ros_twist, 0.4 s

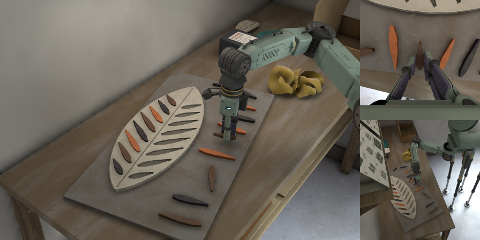R 592 161 55, 0 0 -100, 43 -90 0, 18. Base. Camera -6 1050 917, 53 -59 -61, -74 -67 1

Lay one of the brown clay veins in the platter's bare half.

twist: {linear: {x: 0.073, y: -0.019, z: 0.024}, angular: {x: 0.00, y: 0.00, z: -0.92}}
gripper: {position: 0.013}
cmd_vel: {linear: {x: 0.000, y: 0.000}, angular: {z: 0.000}}
